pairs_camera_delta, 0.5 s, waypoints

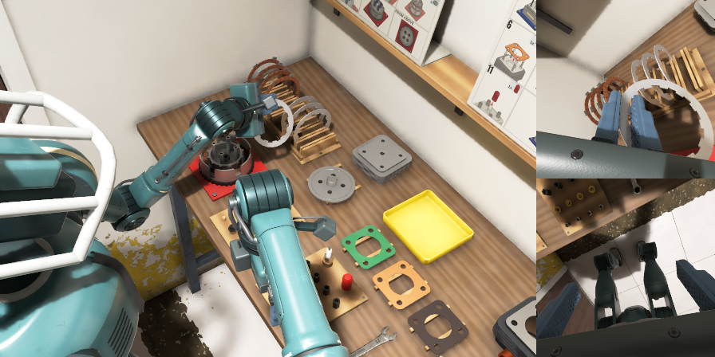R -5 160 870, 0 66 75, 32 71 -63, 110. L 7 -172 1295, 53 -27 80, 11 96 25, 13. Base. Camera 1047, 0 -66 -75

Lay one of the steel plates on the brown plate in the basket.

R: position x=+0 y=+0 z=+0 | L: position x=-74 y=+17 z=+31 rotation rx=-24.3 ry=+11.8 rz=-15.9 grip=-13 | base forward=+0 left=+0 turn_left=+0.0
